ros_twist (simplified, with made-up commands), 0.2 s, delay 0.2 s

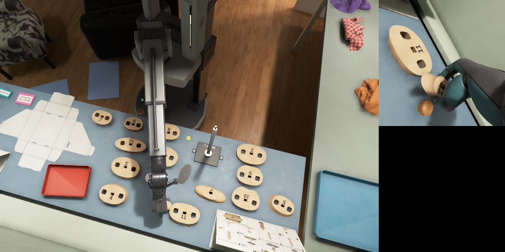R 713 453 800, 11 -13 -98, 77 63 0, 48, tips 14 15 122, 23 78 123, 5 77 123, -8 29 64, -17 31 57. Base. Camera 688 607 2178, -29 -18 -94, -52 85 0

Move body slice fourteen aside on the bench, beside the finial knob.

twist: {linear: {x: 0.080, y: -0.027, z: -0.033}, angular: {x: -0.01, y: -0.03, z: -0.62}}
gripper: {position: 0.033}
thumb: {thumb_x: 0.000, thumb_y: 0.000, thumb_z: 0.000}
index: {index_x: 0.000, index_y: 0.000, index_z: 0.000}
middle: {middle_x: 0.000, middle_y: 0.000, middle_z: 0.000}
ring: {ring_x: 0.000, ring_y: 0.000, ring_z: 0.000}
little: {little_x: 0.000, little_y: 0.000, little_z: 0.000}
cmd_vel: {linear: {x: 0.000, y: 0.000}, angular: {z: 0.00}}
